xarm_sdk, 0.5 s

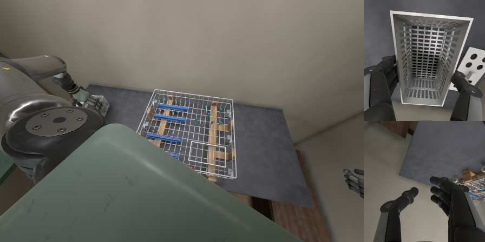R 494 -449 267, 46 45 -77, -81 56 -16, 25, tips 0 -22 145, 23 20 147, 0 21 146, -23 20 147. L 216 817 98, 1 -1 -100, -51 86 -1, 100, tips 0 63 145, 23 -55 147, 0 -55 147, -23 -55 147. Base. Camera 111 39 733, 45 28 -85, 54 -84 0
right.set_servo_cartesian([494.4, -448.6, 267.2, -168.3, 38.5, -117.6])
right.set_gripper_position(168)
right.move_thumb(0.0, -22.0, 144.9)
right.move_index(23.0, 20.3, 146.6)
right.move_middle(0.0, 20.6, 146.3)
right.move_ring(-23.0, 20.4, 146.5)
left.set_servo_cartesian([215.6, 817.4, 98.0, -179.4, 0.0, -149.2])
left.set_gripper_position(677)
left.move_thumb(0.0, 62.7, 144.8)
left.move_index(23.0, -55.4, 146.8)
left.move_middle(0.0, -55.4, 146.5)
left.move_ring(-23.0, -55.5, 146.8)
base.move(0.0, 0.0, 0.0)

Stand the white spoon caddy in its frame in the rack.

right.set_servo_cartesian([493.9, -449.2, 267.2, -168.3, 38.5, -117.5])
right.move_index(23.0, 21.1, 146.4)
right.move_middle(0.0, 20.4, 146.3)
right.move_ring(-23.0, 20.6, 146.6)
left.set_servo_cartesian([252.1, 730.2, 178.4, -165.0, 5.6, -157.2])
left.set_gripper_position(574)
left.move_thumb(0.0, 52.9, 146.2)
left.move_index(23.0, -48.7, 146.6)
left.move_middle(0.0, -48.3, 147.3)
left.move_ring(-23.0, -48.8, 147.5)
base.move(0.1, -0.1, 0.0)
